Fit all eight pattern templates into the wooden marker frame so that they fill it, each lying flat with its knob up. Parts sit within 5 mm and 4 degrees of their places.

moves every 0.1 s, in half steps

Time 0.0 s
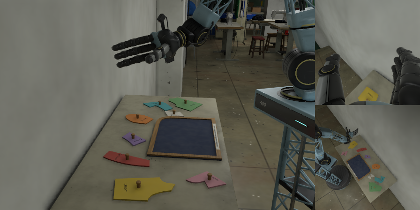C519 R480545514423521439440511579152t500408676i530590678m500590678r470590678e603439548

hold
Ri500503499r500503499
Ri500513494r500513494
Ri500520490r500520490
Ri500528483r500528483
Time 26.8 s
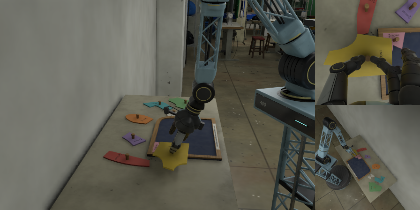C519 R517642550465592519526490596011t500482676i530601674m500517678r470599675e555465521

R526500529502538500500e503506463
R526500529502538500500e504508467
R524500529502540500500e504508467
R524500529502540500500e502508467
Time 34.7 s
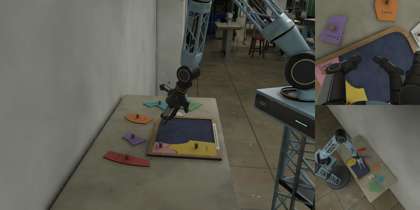C519 R513642622470590531557491582029t500472676i530625657m500525678r470625656e554468575

R470500546498464500500
R470500546498464500500
R469500544498464502500
R471500544498466502500
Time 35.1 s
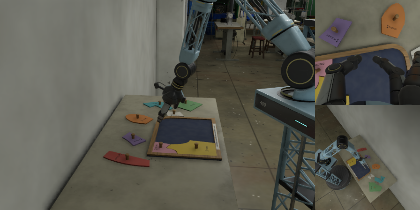C519 R506642632463591521531491595029t500472676i530625657m500525678r470625656e563470594

R473500542498468502500
R473498538498470502500
R475498540498470502500
R477500539500470502500
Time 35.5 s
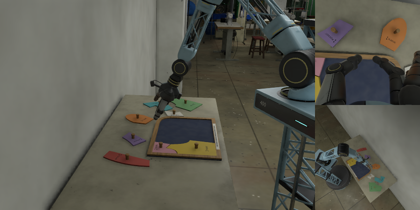C519 R500642640459591512509490599029t500472676i530625657m500525678r470625656e573474611

R475500540500472502500
R475500538498472500500
R473498542498470500500
R473498544500468502500e572558590
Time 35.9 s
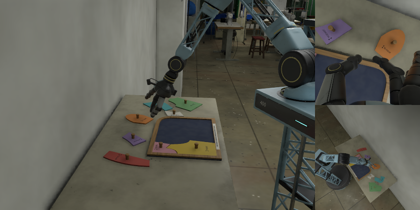C519 R495642649458591504487490599029t500472676i530625657m500525678r470625656e586482629

R468498546500466502500e570570588
R464498549498462502500e568584588
R465498555498460502500e565596586
R465498555499460504500
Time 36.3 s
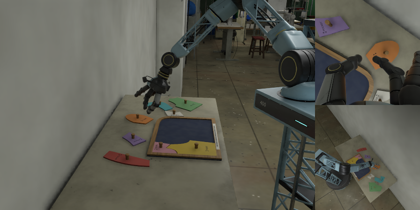C519 R487642659459591492460490591029t500472676i530625657m500525678r470625656e599498646

R462500553501460504500
R462500553500460502500
R462500553500460502500
R464500553500462502500
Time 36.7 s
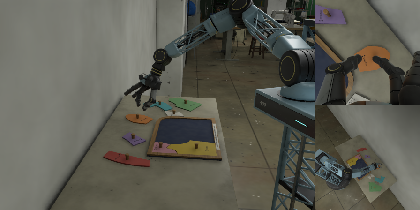C519 R480642669462590479435490576029t500472676i530625657m500525678r470625656e604519657

R468506546500466502500
R473510538500472502500
R479514527502478500500
R486512520502486500500
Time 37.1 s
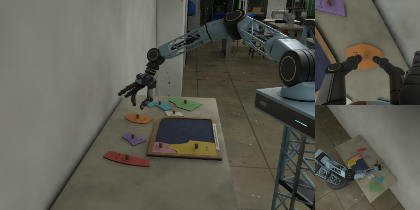C519 R475644677467590473422490561029t500472676i530625657m500525678r470625656e598533660

R491510507
R498510502e501516504
Re506508503
R502504500
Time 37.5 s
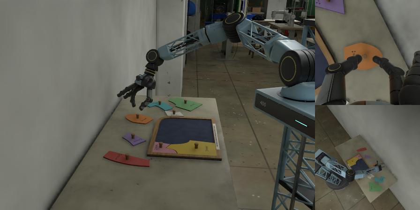C519 R474645678467590472421490560029t500472676i530625657m500525678r470625656e597537661

hold
hold
hold
R503512496
R507524491
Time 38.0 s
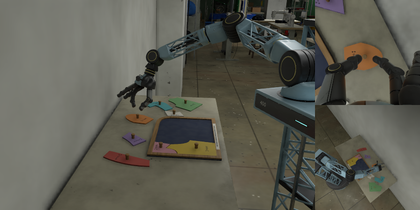C519 R474646677467590472421490561029t500472676i530625657m500525678r470625656e597537661

R507536491
R503536496
R499536496500498502500
R498530500
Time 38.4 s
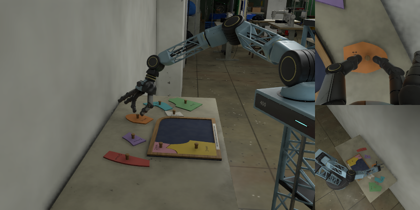C519 R475654676467590472421490560029t500472676i530625657m500525678r470625656e597541661

R500522500500500500500
R500514500
hold
hold
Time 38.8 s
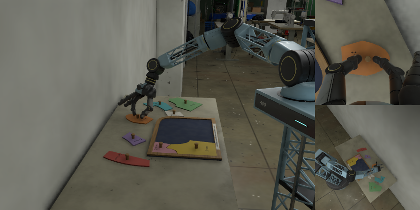C519 R475658676467590472421490560029t500472676i530625657m500525678r470625656e596543661

Rt500502500m500498500
R500500500t500506500m500495500
hold
Rt500506500m500495500
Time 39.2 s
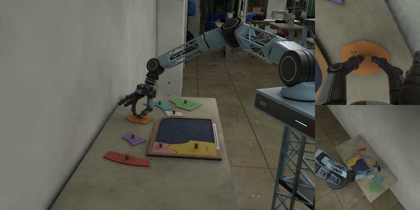C519 R475658676467590472421490560020t500477676i530625657m500521678r470625656e596543661

Rt500506500m500495500
Rt500506500m500495500
Rt500506500m500495500
Rt500505498i500498502m500492497r500498502
Rt500509496i500493506m500484493r500493506
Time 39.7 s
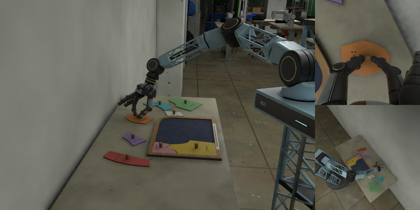C519 R475657676467590472421490560014t500481677i530625657m500518679r470625656e596543661

Rt500513493i500493506m500477489r500493506
Ri500492506r500492506
Rt500515494i500492506m500477490r500492506
Ri500492506m500478491r500492506
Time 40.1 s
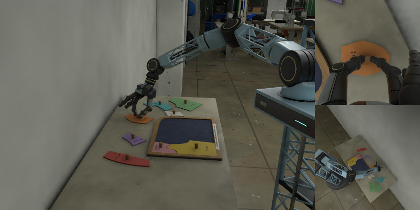C519 R475658676467590472421490560011t500482675i530615665m500517678r470616664e596543661

Ri500492505r500492505
Ri500492505r500492505
R500496500i500492505r500492505
R500488500i500492505m500477490r500492505
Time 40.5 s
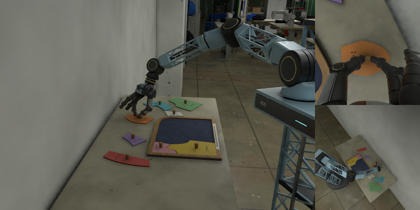C519 R475658676467590472421490560011t500482676i530606670m500517678r470607670e596543661

R500478498i500492504r500492505
R503466494500504500500
R507456489500510500500e518458498
R512450482500518500500i500497501r500499500e528444496
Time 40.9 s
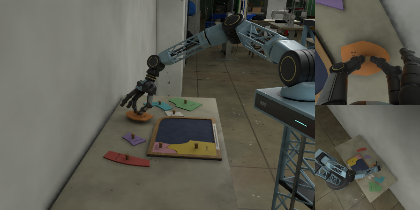C519 R476651675466590473423490563011t500482676i530597675m500517678r470598675e598537661

R515450476500526500500
R520460469500532500500
R521470463498536500500r500498501
R521486461498538500500
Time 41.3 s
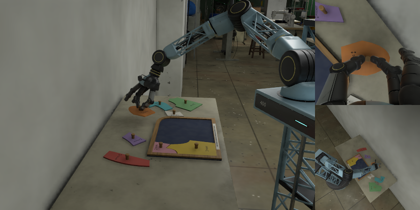C519 R479643669461590482439489578011t500482676i530595676m500517678r470598675e603521658

R521494461498538500500
R521500459500538500500
R523500461500538498500
R523500459500538498500
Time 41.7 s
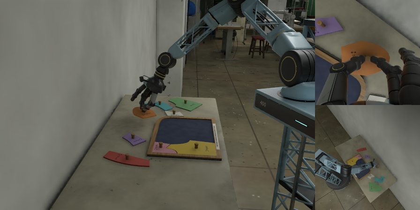C519 R484642662457590493463489592011t500482676i530595676m500517678r470596676e598503649

R523502461500538498500
R521502461500538498500
R521500461500538498500
R520500465500536498500
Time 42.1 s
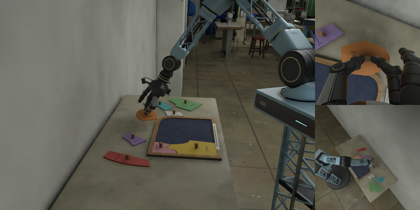C519 R488643654457590505491490599011t500482676i530595676m500517678r470596676e585487633

R518500467502532498500
R518502469502530498500
R516500470502530498500
R518500469502532498500
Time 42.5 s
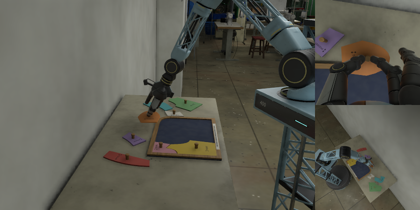C519 R492642648459590515514490599011t500482676i530595676m500517678r470596676e571479615

R516500468502532498500
R518502467502532498500
R518502467502532498500
R518502467502534498500
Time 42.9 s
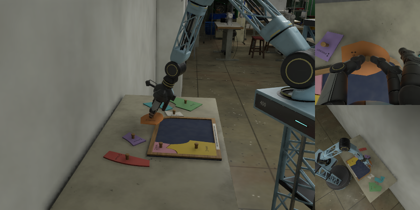C519 R496642642463590525537490592011t500482676i530595676m500517678r470596676e560475597

R518502465502534498500
R516500466502534498500
R518502465502536498500
R518502465502536498500
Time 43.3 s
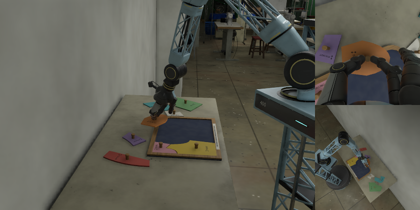C519 R499642636470590533559490580011t500482676i530595676m500517678r470596676e550474579

R520502463501536496500
R518502465501534496500
R518502465502534498500
R520504465502536498500
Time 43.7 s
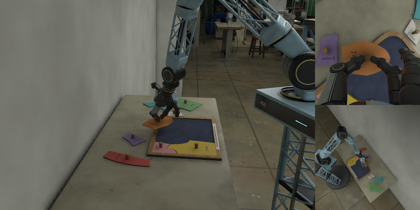C519 R503642629480590540577489563011t500482676i530595676m500517678r470596676e542476559

R520504463500538498500
R517504462499538496500
R520504463501538496500
R520502463502538498500
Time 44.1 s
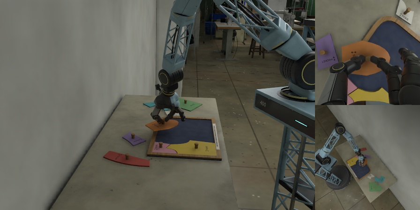C519 R508642622492590543591489539011t500482676i530595676m500517678r470596676e536482536

R520502463502538498500e477554380
R520502465502540498500e479558384
R520502463501540496500e482562391
R520506463501538496500
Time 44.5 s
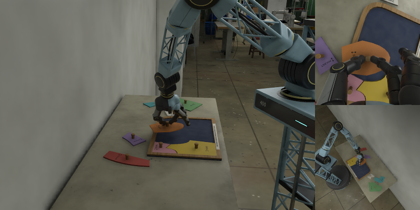C519 R511642615503590544598489515011t500482676i530595676m500517678r470596676e533491514

R520514467502538498500
R518522469502536498500
R517528474500532498500e484568441
R514528480500524498500e487558459
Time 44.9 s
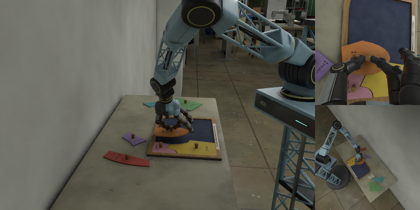C519 R516646607517589542598488486011t500482676i530595676m500517678r470596676e530505499

R508524487500516498500e489540479
R505516493500510500500
R503512496
R502508498
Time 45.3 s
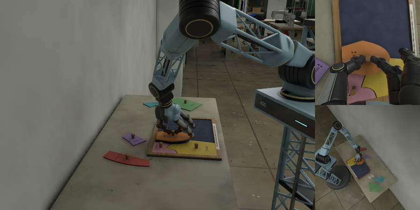C519 R517650605520589540597488477011t500482676i530595676m500517678r470596676e528510497

hold
hold
R500500500
R498502498506498497500
